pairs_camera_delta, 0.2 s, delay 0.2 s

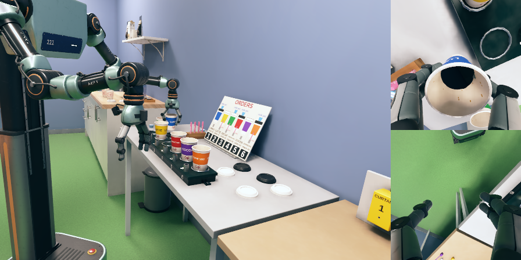R -194 64 811, -7 97 24, 42 -19 89, 91, tips 0 -55 145, 12 53 147, -12 53 146. L -148 -48 1607, -7 97 24, -99 -9 5, 54, tips 0 39 145, 12 -32 146, -12 -32 146. Base. Camera 459, 7 -97 -24

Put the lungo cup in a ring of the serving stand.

R: position x=+2 y=+3 z=-2 rotation rx=+0.1 ry=+0.0 rz=+0.1 grip=+1 thumb thumb_x=+0 thumb_y=-1 thumb_z=+0 index index_x=+0 index_y=+0 index_z=+0 middle middle_x=+0 middle_y=+0 middle_z=+0 | L: position x=+2 y=+0 z=-3 rotation rx=+0.2 ry=+0.0 rz=+0.0 grip=-15 thumb thumb_x=+0 thumb_y=-6 thumb_z=-1 index index_x=+0 index_y=+6 index_z=-1 middle middle_x=+0 middle_y=+4 middle_z=-1 | base forward=-51 left=+44 turn_left=+0.0
